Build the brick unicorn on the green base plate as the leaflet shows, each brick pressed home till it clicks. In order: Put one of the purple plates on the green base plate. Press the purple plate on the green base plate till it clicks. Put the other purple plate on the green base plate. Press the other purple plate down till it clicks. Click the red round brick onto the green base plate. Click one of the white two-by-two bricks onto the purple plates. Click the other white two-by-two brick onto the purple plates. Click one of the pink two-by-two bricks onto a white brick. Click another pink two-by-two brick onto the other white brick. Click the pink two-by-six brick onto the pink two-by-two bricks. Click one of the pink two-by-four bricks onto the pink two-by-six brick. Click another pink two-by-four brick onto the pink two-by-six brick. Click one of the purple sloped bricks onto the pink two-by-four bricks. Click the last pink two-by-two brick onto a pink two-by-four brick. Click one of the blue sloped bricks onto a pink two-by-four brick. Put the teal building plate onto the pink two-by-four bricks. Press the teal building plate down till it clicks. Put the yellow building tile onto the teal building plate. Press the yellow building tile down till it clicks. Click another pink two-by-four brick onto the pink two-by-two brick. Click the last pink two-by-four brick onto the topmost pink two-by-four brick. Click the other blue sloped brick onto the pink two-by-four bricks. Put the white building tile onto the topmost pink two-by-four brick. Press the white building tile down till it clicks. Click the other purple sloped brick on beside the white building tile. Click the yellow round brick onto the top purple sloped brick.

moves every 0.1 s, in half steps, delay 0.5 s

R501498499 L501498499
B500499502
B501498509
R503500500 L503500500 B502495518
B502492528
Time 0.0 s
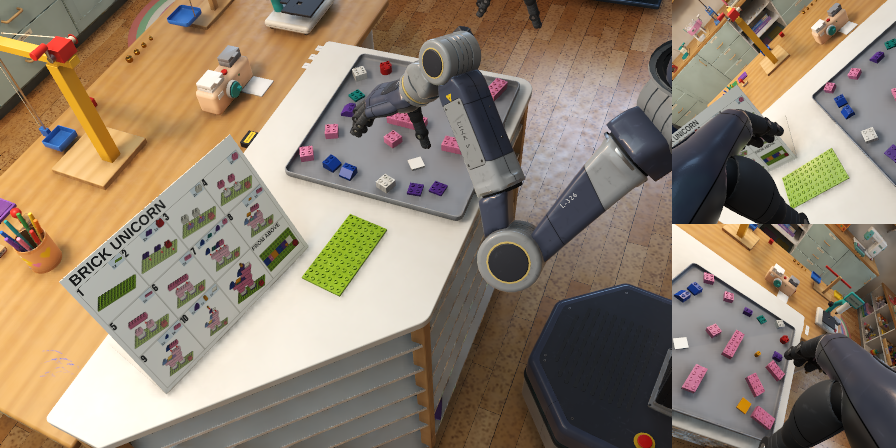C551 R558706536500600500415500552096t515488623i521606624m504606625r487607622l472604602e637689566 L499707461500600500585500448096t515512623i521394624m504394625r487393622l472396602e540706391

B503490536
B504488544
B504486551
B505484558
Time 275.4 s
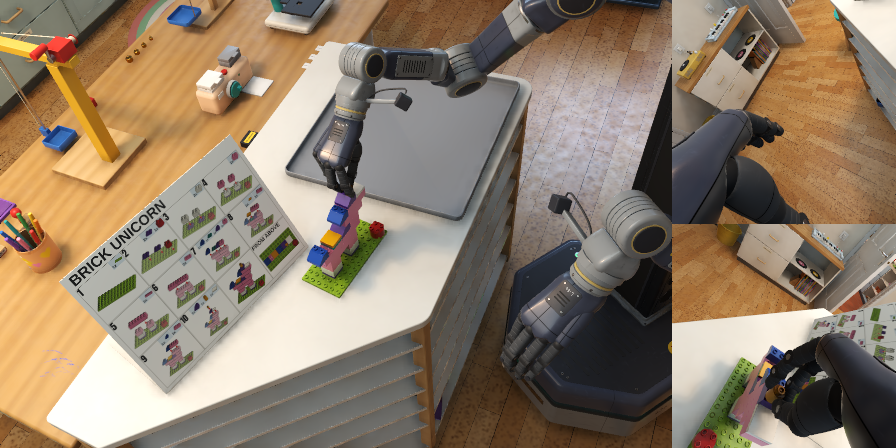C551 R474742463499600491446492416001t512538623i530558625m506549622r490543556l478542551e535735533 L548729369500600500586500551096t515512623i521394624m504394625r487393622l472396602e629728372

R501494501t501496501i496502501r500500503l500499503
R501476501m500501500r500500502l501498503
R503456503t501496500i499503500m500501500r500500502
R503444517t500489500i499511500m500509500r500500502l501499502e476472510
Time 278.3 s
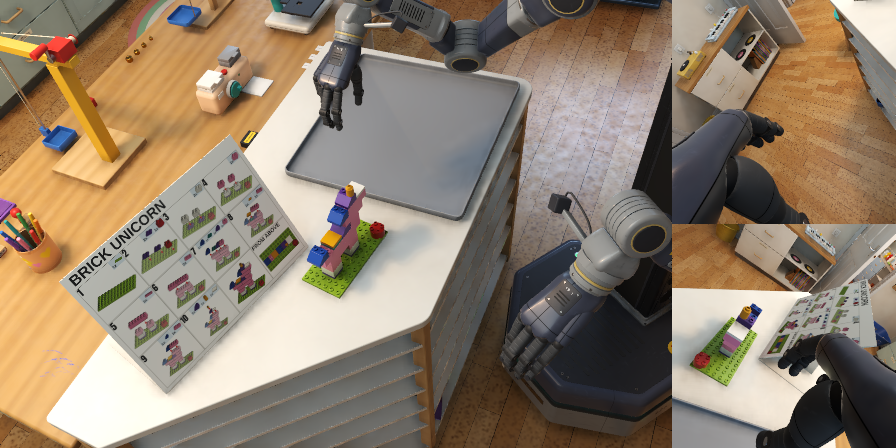C551 R474729503499600491446492416070t515504625i524589626m506589625r490540566l479539560e539732549 L548729369500600500586500551096t515512623i521394624m504394625r487393622l472396602e629728372

done
